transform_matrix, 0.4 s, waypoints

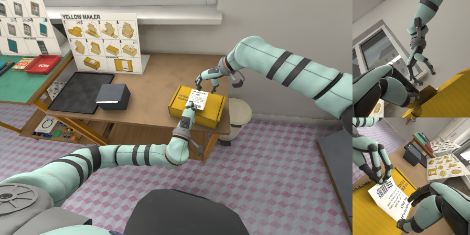R 593 18 823, -1 0 -100, 15 99 0, 40, tips 12 13 105, 18 66 106, 3 66 106. L 512 49 800, 87 -14 -47, -48 -6 -87, 0, tips 11 -32 104, 15 -39 104, 3 -41 104. Base. Head 14 45. Camera 201 21 1243, 49 17 -86, 24 -97 -6
right matrix: -0.989 0.148 -0.006 0.593 0.148 0.989 0.001 0.018 0.006 0.000 -1.000 0.823; gripper: 0.040; thumb: 0.012 0.013 0.105; index: 0.018 0.066 0.106; middle: 0.003 0.066 0.106
left matrix: -0.092 -0.483 0.871 0.512 -0.989 -0.061 -0.139 0.049 0.120 -0.873 -0.472 0.800; gripper: 0.000; thumb: 0.011 -0.032 0.104; index: 0.015 -0.039 0.104; middle: 0.003 -0.041 0.104
base: 0.000 0.000 0.000
head: 0.249 0.782

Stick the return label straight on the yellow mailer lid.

right matrix: -0.989 0.151 0.003 0.598 0.151 0.989 0.002 0.038 -0.003 0.003 -1.000 0.786; thumb: 0.013 0.013 0.105; middle: 0.003 0.066 0.105
left matrix: -0.093 -0.485 0.870 0.512 -0.989 -0.060 -0.139 0.049 0.119 -0.872 -0.474 0.801; thumb: 0.016 -0.050 0.097; index: 0.016 -0.029 0.100; middle: 0.004 -0.037 0.102
head: 0.246 0.782
